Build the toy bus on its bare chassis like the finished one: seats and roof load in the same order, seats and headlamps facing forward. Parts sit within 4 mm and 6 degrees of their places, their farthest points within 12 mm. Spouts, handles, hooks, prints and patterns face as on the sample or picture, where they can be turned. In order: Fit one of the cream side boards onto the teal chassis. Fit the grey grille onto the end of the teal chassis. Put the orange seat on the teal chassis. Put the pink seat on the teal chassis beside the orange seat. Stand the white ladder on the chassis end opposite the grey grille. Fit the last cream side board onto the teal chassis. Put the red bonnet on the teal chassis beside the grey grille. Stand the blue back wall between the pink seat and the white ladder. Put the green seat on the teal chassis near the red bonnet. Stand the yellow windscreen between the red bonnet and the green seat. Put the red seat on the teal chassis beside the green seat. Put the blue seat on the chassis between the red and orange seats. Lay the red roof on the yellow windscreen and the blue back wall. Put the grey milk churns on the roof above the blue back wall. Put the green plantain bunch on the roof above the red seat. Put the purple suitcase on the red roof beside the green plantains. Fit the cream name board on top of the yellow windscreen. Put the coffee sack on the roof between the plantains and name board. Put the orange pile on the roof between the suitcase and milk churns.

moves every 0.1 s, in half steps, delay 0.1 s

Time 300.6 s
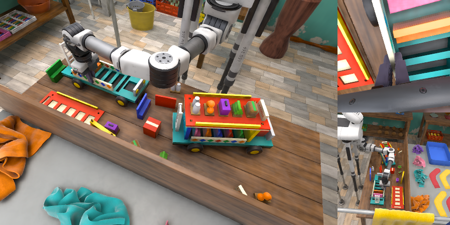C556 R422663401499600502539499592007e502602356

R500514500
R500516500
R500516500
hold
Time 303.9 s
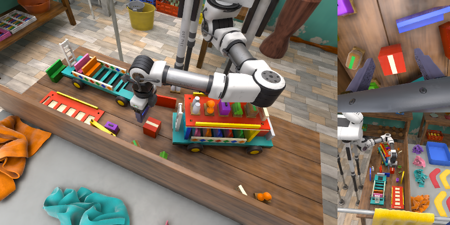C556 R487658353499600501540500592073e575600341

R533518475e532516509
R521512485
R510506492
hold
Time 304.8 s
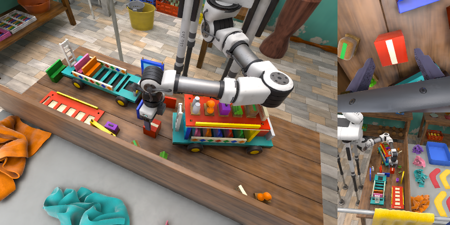C556 R493662349500600501540499592073e584602343

Re494428508
Re490430510
Re487426514
Re487438514
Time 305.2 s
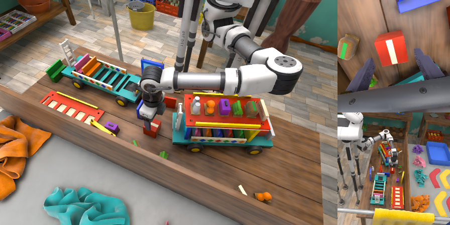C556 R493662349500600501540499592073e583588344

hold
hold
hold
R498514498
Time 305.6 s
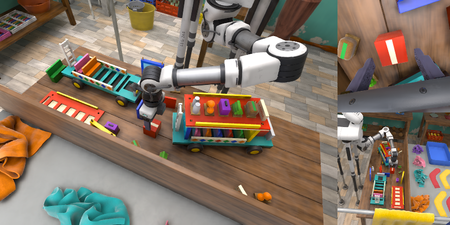C556 R493662349500600501540500592073e581580346

R496530496
R496544498
R498550500
R500548500
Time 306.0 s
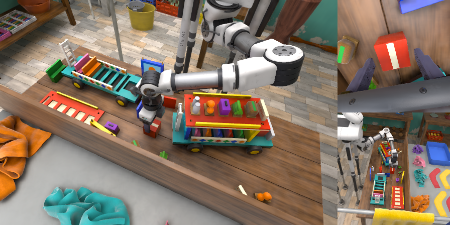C556 R492667348500600501540499592073e580583345

R500540500500502500500
R500528500
R500516500
R500508500
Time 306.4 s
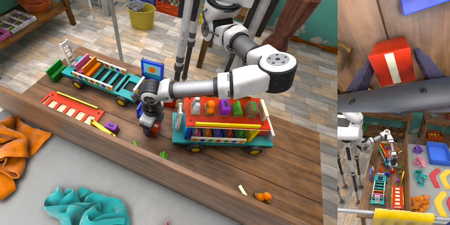C556 R492676348500600501541499591073e578587343

R500502500
hold
R500498500500500500460
R500500500500500500460
R500500500500500500460
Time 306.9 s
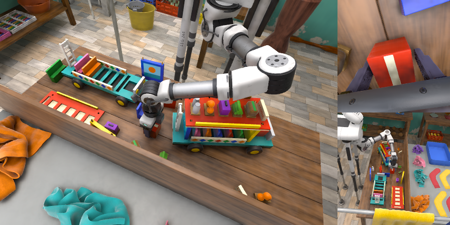C556 R492677348500600501541499591073e578588343

hold
R500500500500500500460
R500500500500500500490
R500500500500500500490
R500500500500500500490
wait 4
R500484500
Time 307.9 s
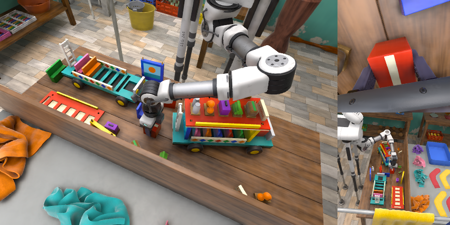C556 R492677348500600501541499591057e578588343

R498464502
R494440512
R487424524
R478416541
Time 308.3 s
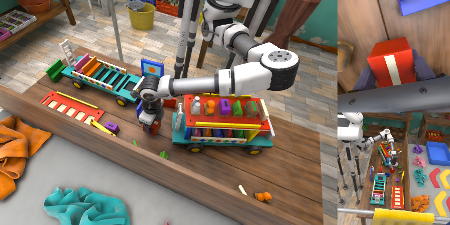C556 R492670349499600501541499591057e579584344

R470416555500498500500e480478501
R464420563e472494495
R461426569
R459440576e448494492
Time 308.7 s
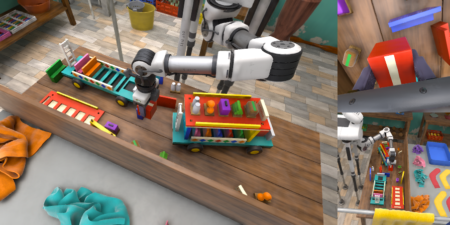C556 R486653360499600501540500592057e575579345

R455452584e436506487
R450470588
R448484590
R452494588500498502500e416492503
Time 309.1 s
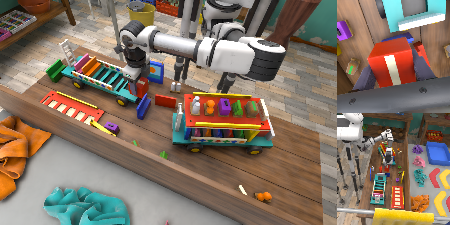C556 R477642377500600501540499592057e561577343

R457502580e418522497
R466520563e430534495
R474540545
R485552529
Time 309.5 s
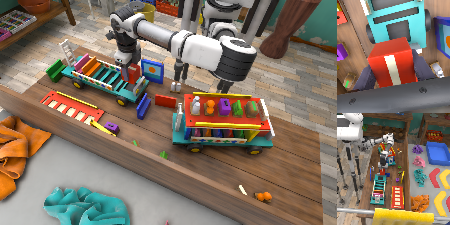C556 R468643393499600501539500592057e544579343

R493554516
R498544506
R498528502
R500512502
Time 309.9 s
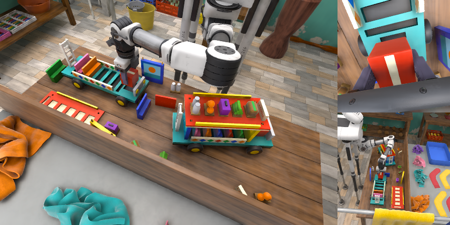C556 R466654397499600501539500592057e538584343

hold
R500500500
hold
hold
hold
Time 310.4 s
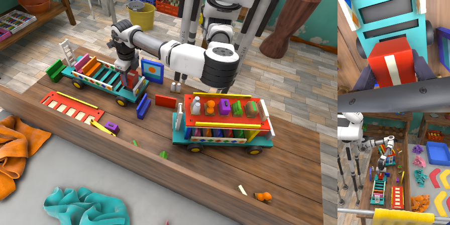C556 R466655398499600501539500592057e538585343

R500502500
R502506500
R502510500
R502512500500500498500
R502510502
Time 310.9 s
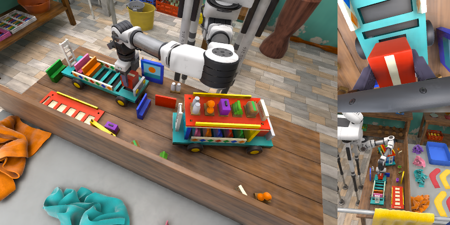C556 R466657398499600501539500592057e538585342

R502510502
R502512502
R502512500
R502510500
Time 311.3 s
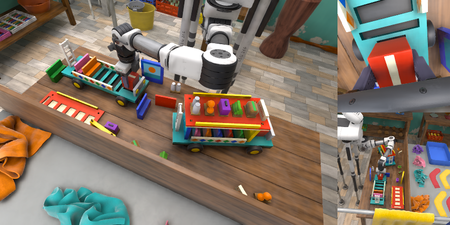C556 R466659398500600501539499592057e537586342

R500510500
R500508500
R500508500
R500508500
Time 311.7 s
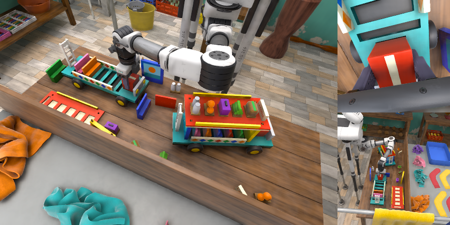C556 R466661398500600501539499592057e537587342

R500508500
R500510500
R500512500
R500514500
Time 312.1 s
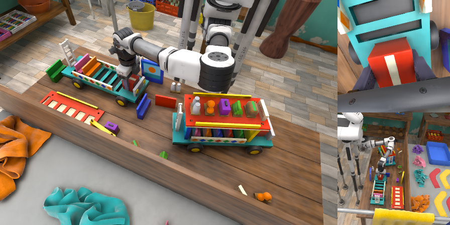C556 R466663398500600501539499592057e536588342

R500514500
R502514500
hold
hold
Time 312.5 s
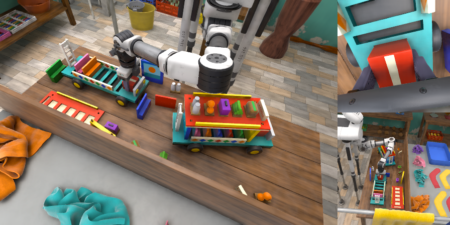C556 R466665398500600501539499592057e536589342

R500504500500500500510
R500500500500500500507
hold
hold
hold
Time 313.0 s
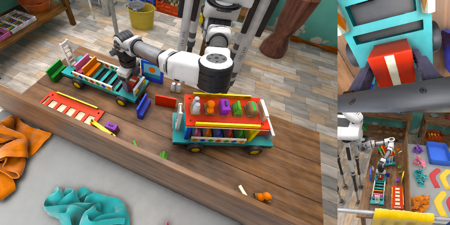C556 R466665398500600501539499592066e536589342

hold
hold
R500488500
R500474500
R500456500
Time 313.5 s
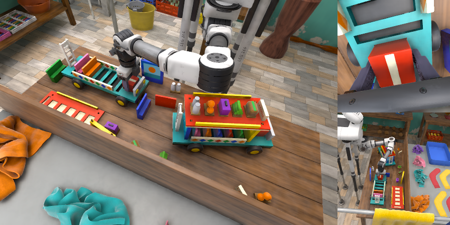C556 R466664398500600501539499592064e536589342

R500446500
R500446498
R500452500
R500466500
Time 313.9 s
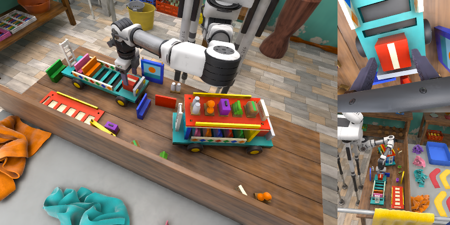C556 R466653398500600501539499592064e538583343

R500478500
R500490500
hold
hold
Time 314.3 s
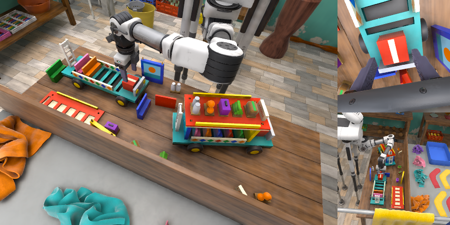C556 R467649398500600501539499592064e539581343

B499499500
B496496500
R500500500 B491491501
B485484501
B479477501
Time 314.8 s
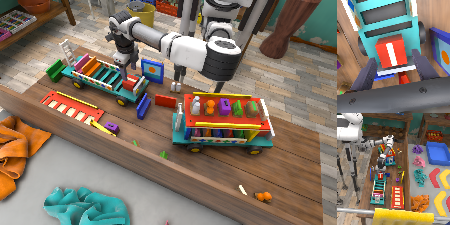C556 R465649401500600501539499592064e538581345

B473471502
B469466502
B465462503
B463459503
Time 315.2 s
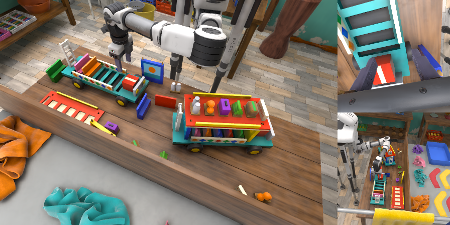C556 R457649415500600501539499592064e531581359

B462458503
B462458502
B462460502
B464462502
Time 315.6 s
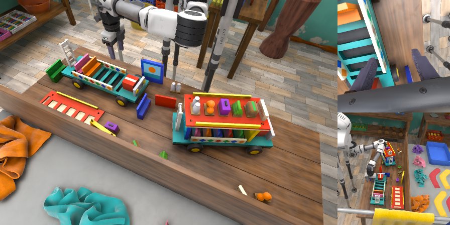C556 R446649435500600501538499593064e521581379

B468465503
B473469502
B477475502
B482481501
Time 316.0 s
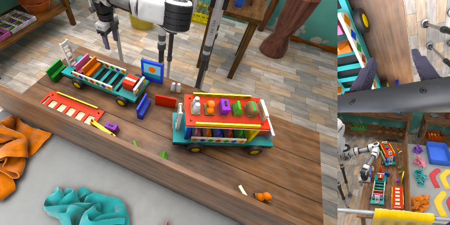C556 R437649452500600501537499593064e512581397

B489488501
B495495500
hold
hold
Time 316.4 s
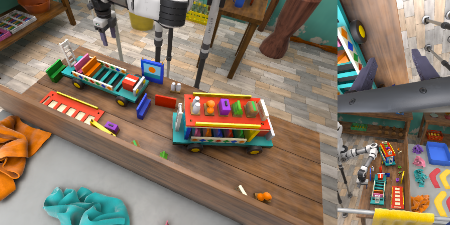C556 R434649457500600501537499593064e508581404

hold
hold
R506488496
R516474489
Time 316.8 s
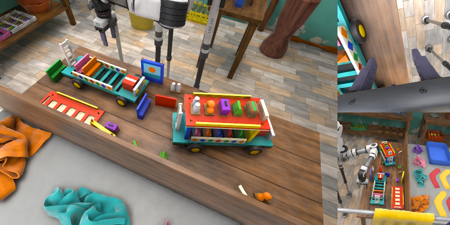C556 R435649456500600501537499593064e508581403

R533472477500498500500
R547476468500496500465
R566484455500496500500
R580488445500496500500
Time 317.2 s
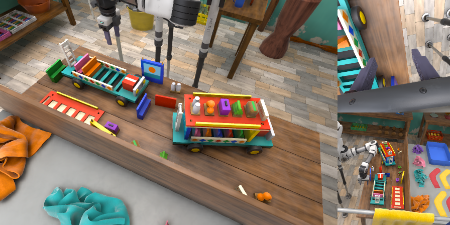C556 R443643451500600501536500593064e517579403

R586492443500494500500
R586492443500494498500
R586492445500496498500
R588492445500496498500
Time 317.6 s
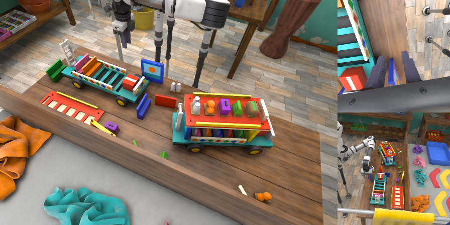C556 R460641439500600501532500595029e542580405

R586494449500494500500e609526536
R578494453
R566498461500496498500
R553502470
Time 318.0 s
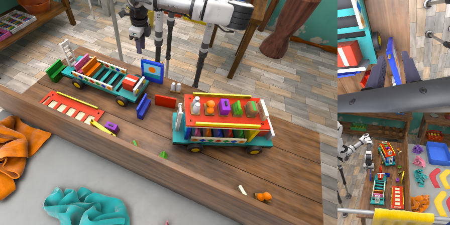C556 R478640429499600501529500596029e565585412

R537504479500498498500
R523502487
R510502492
hold
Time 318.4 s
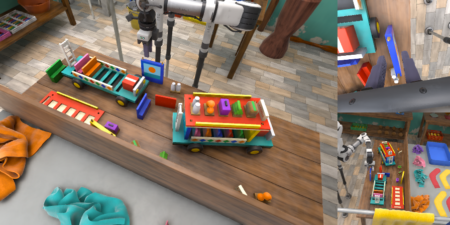C556 R485641425500600501528499596029e575588417

hold
hold
R508512496
R516528495
R520544493500500502500
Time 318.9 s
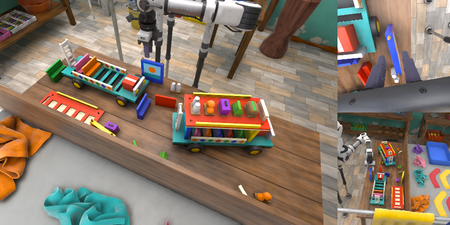C556 R485642424500600501528499596029e576588418

R520554493
R514560495
R504560498498500500500
R500554500
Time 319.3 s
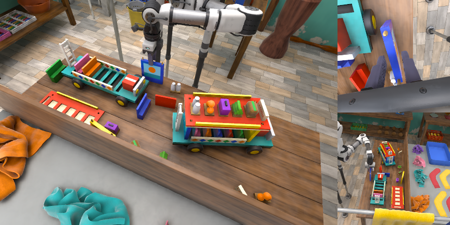C556 R489652423499600501528499596029e580595420

R500542500
R500530500
R498518500
R500510500
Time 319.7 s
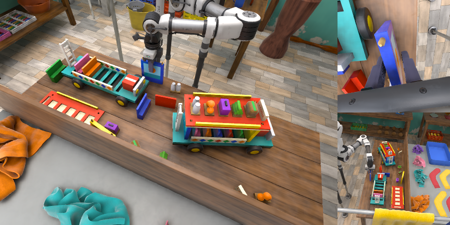C556 R489662423499600500528500596029e580599419

hold
hold
R500498500500500500471
hold
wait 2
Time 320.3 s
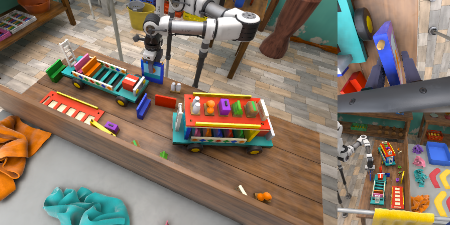C556 R489663423499600500528500596029e580599419

hold
hold
hold
hold
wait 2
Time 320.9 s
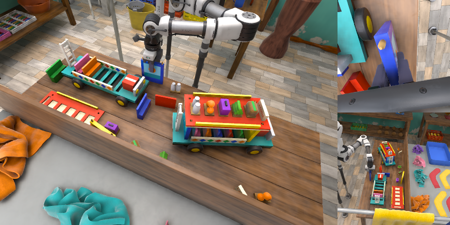C556 R489663423499600500528500596014e580599419

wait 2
R498484500
R496464500500498500500
R488438500500494500500
R476418501500488500500
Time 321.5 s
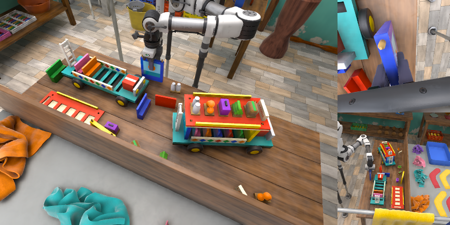C556 R489658423499600500527500596014e580597419

R460408500500482500500
R446408502500476500500
R438420502500472500500
R434436501500470500500
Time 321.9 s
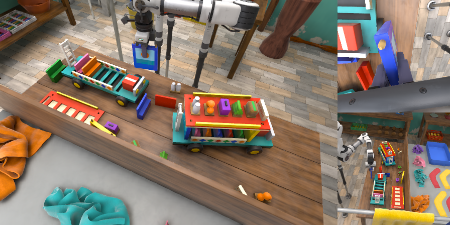C556 R479639423500600500513500599014e572586416

R428456501500466500500
R420472503500464502500
R416482503500462502500e415478475
R418486503500462500500e413504469
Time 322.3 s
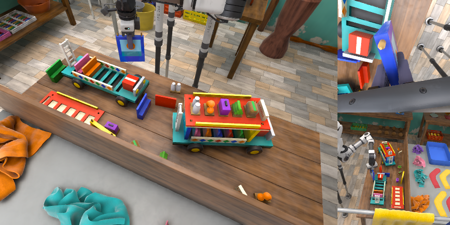C556 R464630424499600500488500599014e556576411

R418486503500462500500e413502475
R418484503500462502500e416490487
R418484503498462502500e414500487
R418484503498462500500e414506489
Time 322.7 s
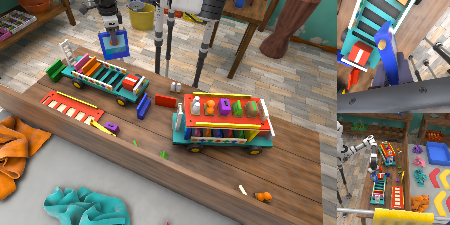C556 R446627424499600501461499592014e538575406

R418488503500462500500
R418488503500462500500
R418490503500462502500
R418492503500462502500
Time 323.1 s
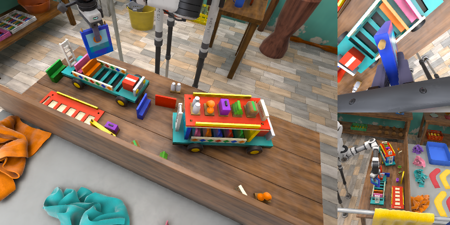C556 R429625425500600501437500577014e520574405

R416492503498462502500e418514507
R418494503498462500500e418526507
R426504503500466500500e427516513
R434516503500470502500
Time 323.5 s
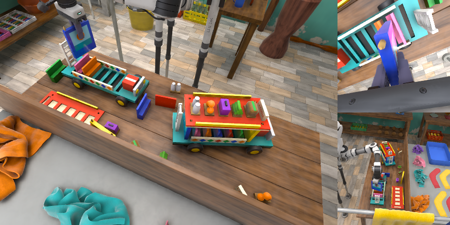C556 R412623425500600500418500557014e502575407

R444536502498474502500
R454558500500478500500
R470566501500486500500
R482562501500492502500
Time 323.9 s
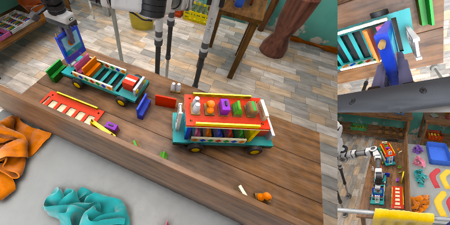C556 R400632426500600501409500541014e491578409

R492544502
R496528500
R500514500
hold
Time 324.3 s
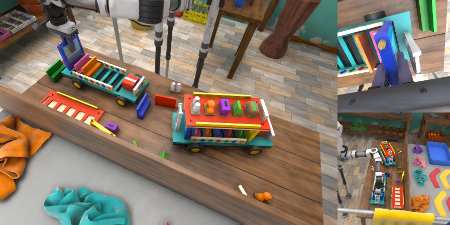C556 R399641426499600500408499539014e488583409

hold
R500498500
hold
R500504502
R500508502
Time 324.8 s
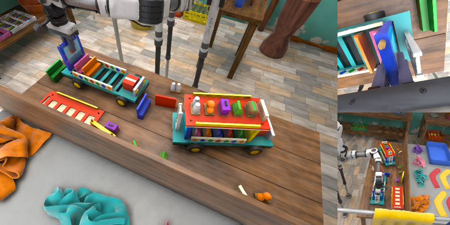C556 R399641426499600500408499539014e489583409

R500512504
R498512504
R498510502
R500510502
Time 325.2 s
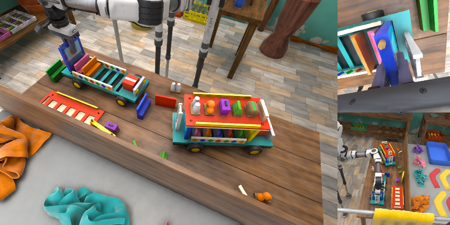C556 R398644427499600500408499539014e488584409

R500510502
R500512502
R500510502
R500508502
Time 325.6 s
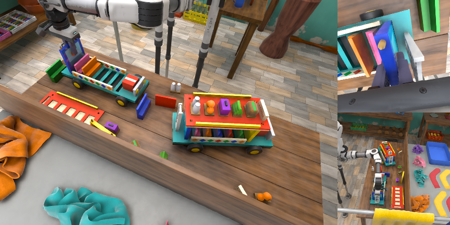C556 R398646427499600500408499539014e488585408

R500508500
R500508500
R500508500
R500512500
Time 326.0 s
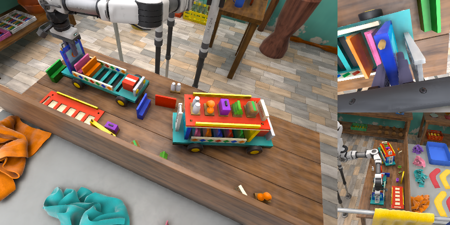C556 R398648427499600500408499539014e488586408

R500516500
R500514500
R500516500
R500516498
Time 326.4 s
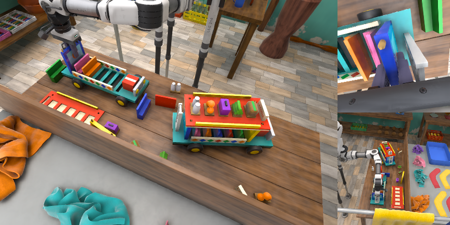C556 R398650427499600500408499539014e488587408

R498512498
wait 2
R500504500500500500510
R500500500500500500507
hold
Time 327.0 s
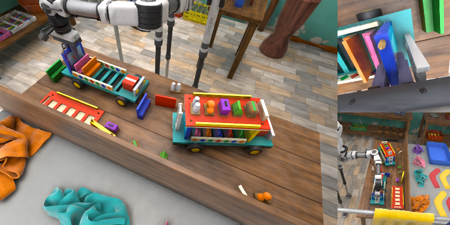C556 R398651427499600501408499539014e487587408

hold
hold
hold
hold
hold
